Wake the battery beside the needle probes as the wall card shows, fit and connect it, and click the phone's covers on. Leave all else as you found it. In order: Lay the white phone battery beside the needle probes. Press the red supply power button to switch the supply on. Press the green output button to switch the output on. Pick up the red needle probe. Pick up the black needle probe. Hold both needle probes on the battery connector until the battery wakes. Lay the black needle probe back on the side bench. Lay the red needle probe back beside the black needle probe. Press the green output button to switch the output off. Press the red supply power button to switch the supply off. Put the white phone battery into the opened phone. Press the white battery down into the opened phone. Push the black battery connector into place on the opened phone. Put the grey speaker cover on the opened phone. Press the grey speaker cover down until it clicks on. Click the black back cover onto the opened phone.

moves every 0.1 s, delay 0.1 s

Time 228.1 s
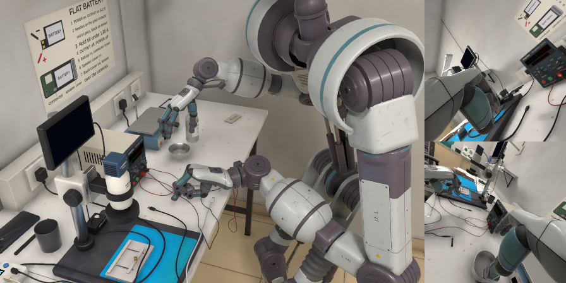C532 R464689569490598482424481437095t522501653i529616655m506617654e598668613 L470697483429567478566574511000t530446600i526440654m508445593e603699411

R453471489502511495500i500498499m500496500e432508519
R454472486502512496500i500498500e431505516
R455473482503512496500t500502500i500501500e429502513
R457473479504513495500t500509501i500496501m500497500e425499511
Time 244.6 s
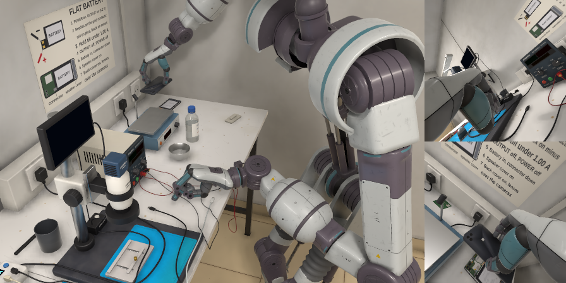C532 R436682663500600499401500516059t521519653i530599655m506597655e541546654 L470697482429567478566574511000t530446600i526440654m508445593e603699411

R511542525500500502500
R509539520
R506531512
R502520506
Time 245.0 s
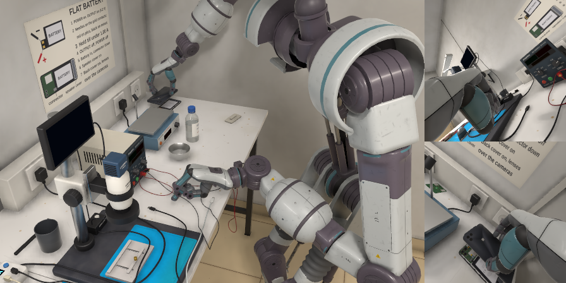C532 R440699673498600499401498516059t521519653i530599655m506597655e541560658 L470697483429567478566574511000t530446600i526440654m508445593e603699411

R500508502
hold
hold
R500500500
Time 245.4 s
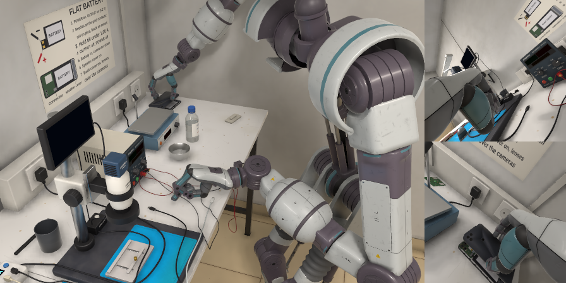C532 R441704675498600499401498516059t521519653i530599655m506597655e542565659 L470697482429567478566574511000t530446600i526440654m508445593e603699411

hold
hold
hold
R506506499499500499500
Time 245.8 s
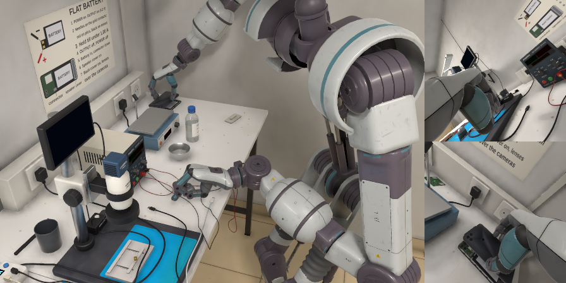C532 R441704675498600499401498516059t521519653i530599655m506597655e542566659 L470697483429567478566574511000t530446600i526440654m508445593e603699411

R510512499498499498500
R508515499498499498500
R503513499
R501508500
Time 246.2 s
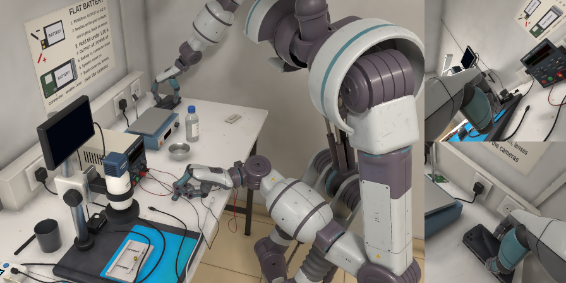C532 R444708674500600497401500515059t521519653i530599655m506597655e539565659 L470697482429567478566574511000t530446600i526440654m508445593e603699411

R500503500
R500502500
R500504499
R500506500
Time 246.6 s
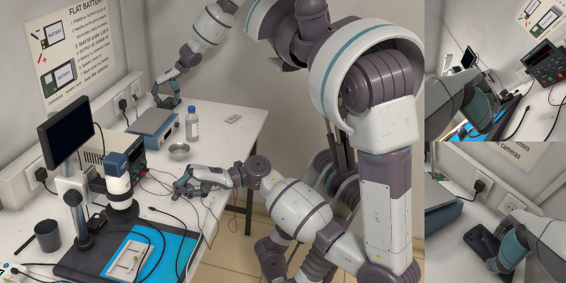C532 R444711674500600497401500515059t521519653i530599655m506597655e539568659 L470697482429567478566574511000t530446600i526440654m508445593e603699411

R500505500
R500503500
R500503500
Rt501507499
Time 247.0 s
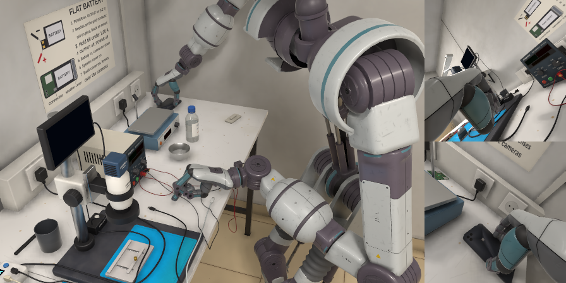C532 R444712674500600497401500515059t521519654i530599655m506596655e539569660 L470697482429567478566574511000t530446600i526440654m508445593e603699411

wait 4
R500505501
R500507501
R501509500
R501511500
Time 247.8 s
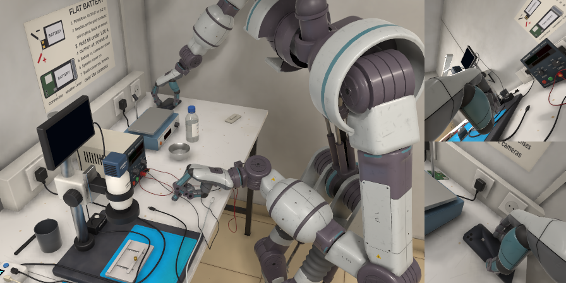C532 R444712674499600497401500515059t521518653i530598655m506596654e539570660 L470697482429567478566574511000t530446600i526440654m508445593e603699411

R501511501
hold
R500506501
R500502501
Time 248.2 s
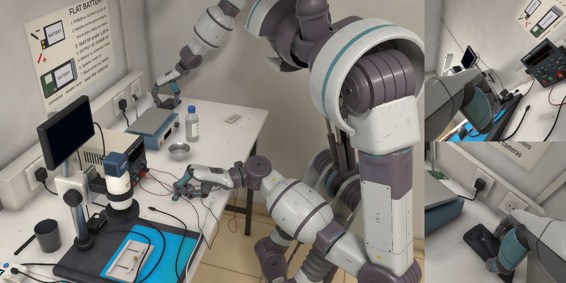C532 R444713674499600497401499515059t521518653i529599655m506596654e540571660 L471697482429567478566574511000t530446600i526440654m508445593e603699411

R500499501
R500497500
R500494500
R500493499
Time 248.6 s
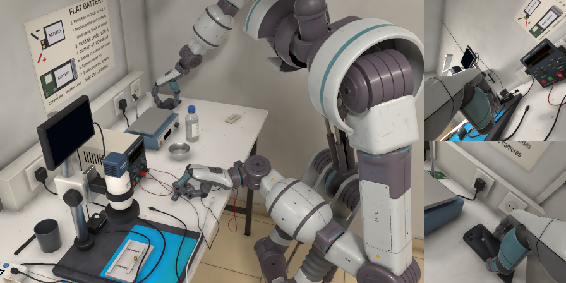C532 R444712674500600497401500515058t522519653i530599655m506596655e539569660 L470697483429567478566574511000t530446600i526440654m508445593e603699411

hold
hold
hold
hold
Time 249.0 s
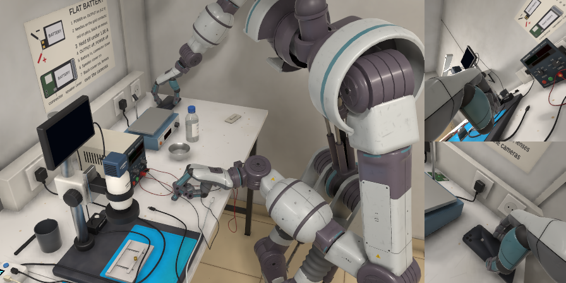C532 R444711674500600497401500515057t522519653i530598655m506597655e539568659 L470697482429567478566574511000t530446600i526440654m508445593e603699411

R500499500
hold
hold
hold
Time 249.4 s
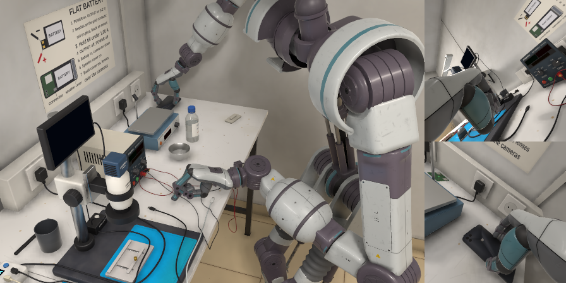C532 R444710674500600497401500515057t522519653i530598655m506597655e539567659 L470697482429567478566574511000t530446600i526440654m508445593e603699411

R500502500t501515498i500493499m500492498
R500504500t502528495i500485498m500488497
R500505500t502531493i500485497m501486496
R500504500i500491498
